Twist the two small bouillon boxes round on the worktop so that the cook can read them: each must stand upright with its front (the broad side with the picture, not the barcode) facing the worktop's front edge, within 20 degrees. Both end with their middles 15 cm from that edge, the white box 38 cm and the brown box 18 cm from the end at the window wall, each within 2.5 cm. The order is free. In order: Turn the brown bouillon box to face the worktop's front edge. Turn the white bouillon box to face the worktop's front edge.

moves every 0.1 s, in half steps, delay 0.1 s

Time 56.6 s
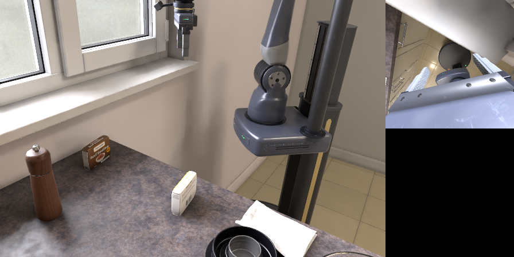C527 R494568527500600500481500598110e576496536

hold
R498500496
R492502490500502502500
R483504475500506504500
R474508457500508506500
R464514441498512508500
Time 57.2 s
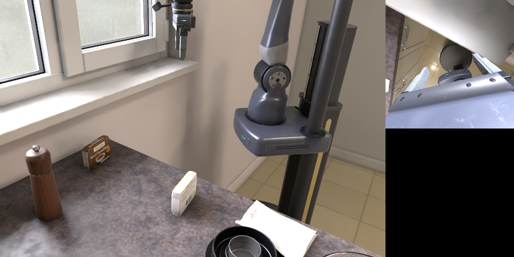C527 R491568523498600500484499599110e575496536

R453518424498516510500
R445520412500518512500
R442524406500520512500
R440530404500520512500
R438534404499520514500
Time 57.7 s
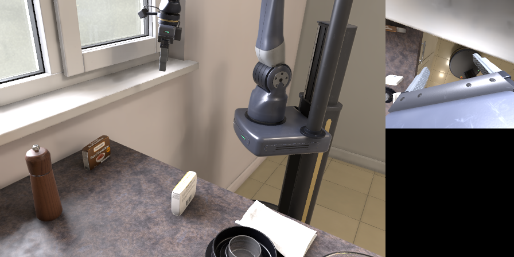C527 R477574500488599501500499600110e562497531

R440536406499520514500
R442540406499520514500
R442544406501520514500
R439548408501520514500
R441556408502518512500
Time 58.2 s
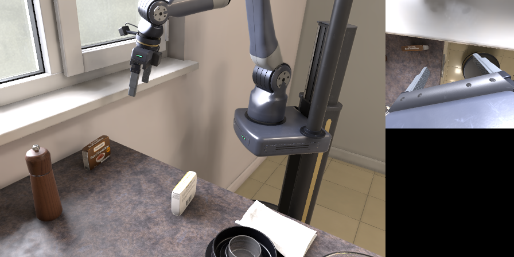C527 R461585473477597506520499598110e544505516

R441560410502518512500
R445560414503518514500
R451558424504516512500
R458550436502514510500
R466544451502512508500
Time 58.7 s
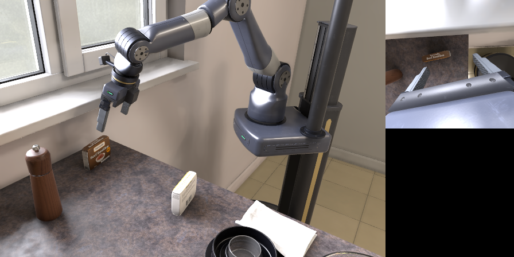C527 R446602449468594513536499593110e528522496

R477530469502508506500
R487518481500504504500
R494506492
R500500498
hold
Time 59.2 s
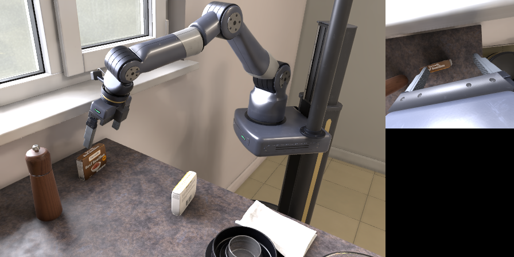C527 R441608441465593516541500591110e522533488

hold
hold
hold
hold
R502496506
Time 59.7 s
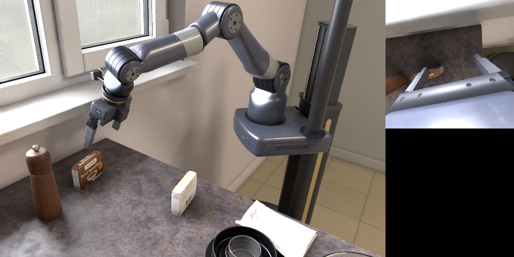C527 R441608441465593515540500591110e522533487

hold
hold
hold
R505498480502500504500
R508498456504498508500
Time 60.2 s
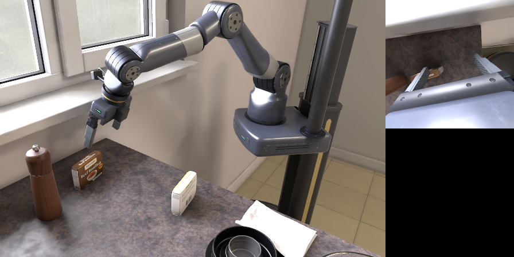C527 R441608441465592516541500591110e522533488

R515498421506496512500
R518496399505494516500
R515498415505496514500
R508496450504498510500
R503496482
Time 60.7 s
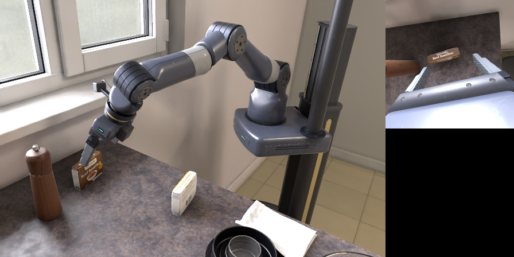C527 R445608420454587519537499593110e524545475

R504498496
hold
hold
R492512504
R480530505
R468550509
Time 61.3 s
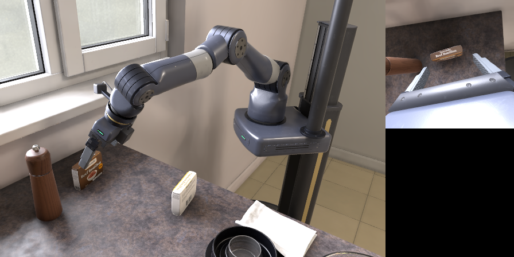C527 R444608418453586519537500593110e524548473

R464558511500500500497
R467558515
R473552515500500500497
R484534509
R490520506498500502497
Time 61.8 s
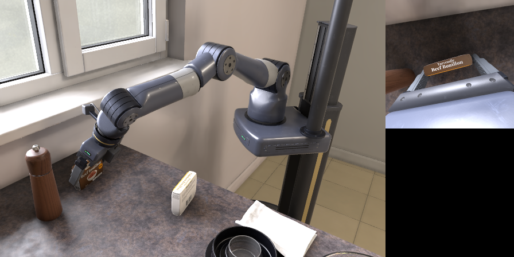C527 R435624421454587519537499593104e518560472

R496506506
R500500504500500500497
R502498502
R502500502500500500497
hold
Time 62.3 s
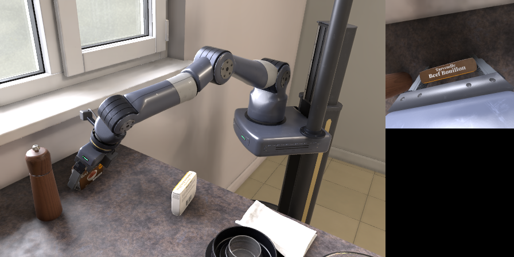C527 R434627422453586519537500593098e517562472

R502496502500500500497
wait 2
R502490502500496500500
R504482502500492500500
R508478502500478500500
R512480502500460500500
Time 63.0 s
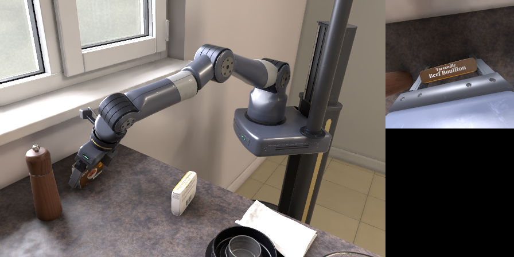C527 R434625421453586518535499594095e518560473

R518486503498444500500
R524492501498432500500
R530496501500424500500
R532498501500420500500
R532498501500420500500
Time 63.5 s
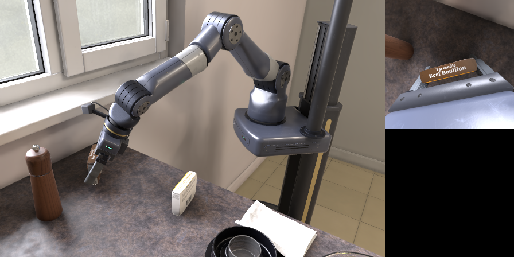C527 R439623421451586490480500598095e522538482

R530498501500424500500
R528500501500432498500
R526504503498442498500
R518510503498460500500
R510512502500478500500
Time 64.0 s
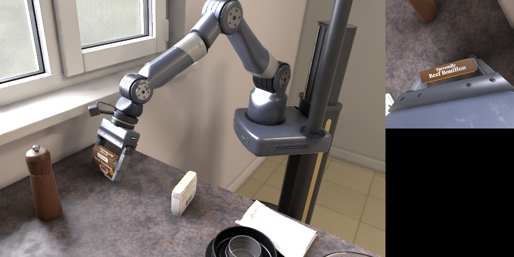C527 R447624422468586462424500565095e522530491

R506512502500490500500
R504510502
hold
hold
R502500502500500500516
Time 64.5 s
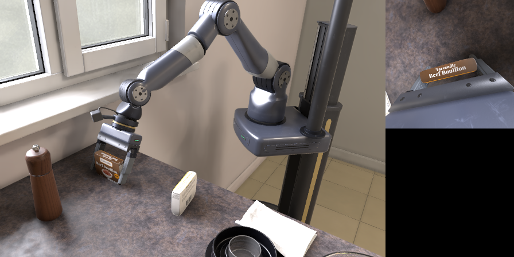C527 R448627422471586458417500556095e521531492

hold
hold
hold
hold
hold
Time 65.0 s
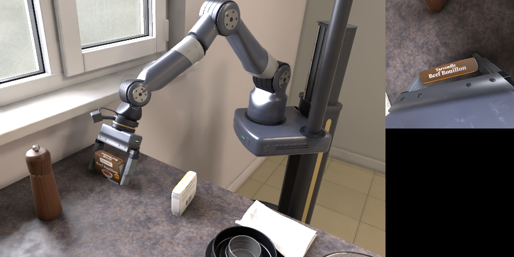C527 R448627422471586458417500556110e520532491

R502476504
R502452504
R502434502
R502428500
R510428498502498498500
R524442495506498496500
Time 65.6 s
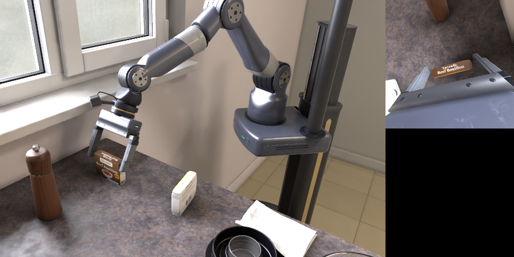C527 R448614422471586458417500556110e524526494

R549462482512496492500
R573484471518492489460
R596494462523490485460
R612500456527490483460
R616502456529490483460
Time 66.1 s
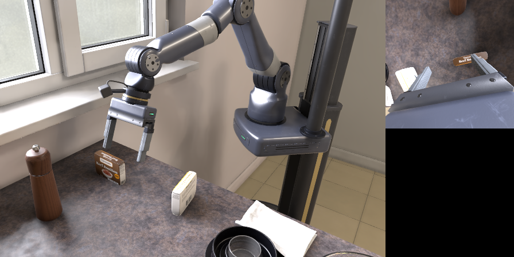C527 R464606415481593469414500551097e531524490

R614504458529488483460
R606506460529490485467
R593508463525492487500
R569506475518492491500
R547504486510494494500
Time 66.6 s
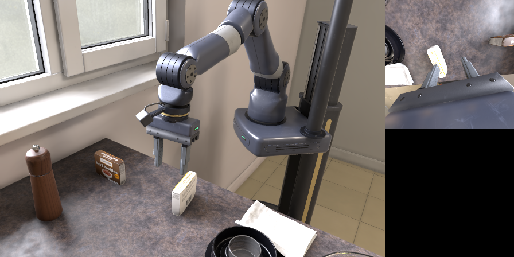C527 R493608403497600494410500543052e539530477

R522502495504498496500
R508500500
hold
hold
R500518498
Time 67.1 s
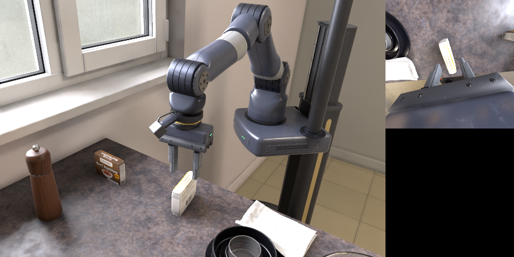C527 R500609401500600500409500541046e540532473

R500540494500500500497
R500558494
R500564498500498500496
R502554502
R502536502498500502497
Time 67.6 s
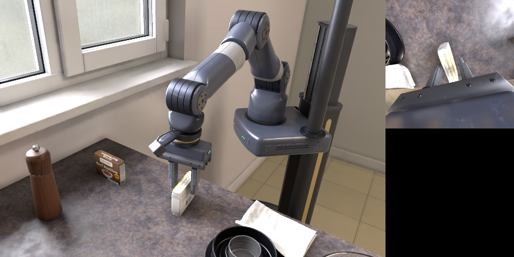C527 R499620400500600500409500540041e539537470

R500516502
R502504502500500500497
hold
R502498502500500500497
hold
